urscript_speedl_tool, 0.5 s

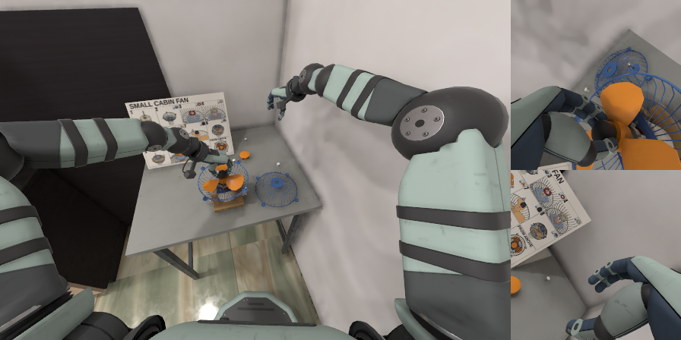R 73 321 564, -9 98 20, -48 -21 85, 48, tips 13 8 105, 20 69 105, 5 69 105, -9 34 55. L -117 463 391, 0 100 1, -90 0 -44, 21, tips 13 -22 104, 20 -56 105, 5 -56 105, -8 -34 51. Base. Camera 621, 0 75 66, 100 0 0

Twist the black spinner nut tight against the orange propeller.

speedl(in_tool([-0.001, 0.000, 0.000, 0.00, 0.00, 0.00]), a=5) # right
rq_move(101) # right
set_thumb([0.000, 0.000, 0.000]) # right
set_index([0.000, 0.000, 0.000]) # right
set_middle([0.000, 0.000, 0.000]) # right
set_ring([0.000, 0.000, 0.000]) # right
speedl(in_tool([0.002, 0.000, 0.000, 0.01, 0.01, 2.13]), a=5) # left
rq_move(235) # left
set_thumb([0.000, 0.003, 0.001]) # left
set_index([0.001, -0.003, 0.001]) # left
set_middle([0.000, -0.003, 0.001]) # left
set_ring([0.000, 0.000, -0.003]) # left
set_base([0.000, 0.000, 0.000])
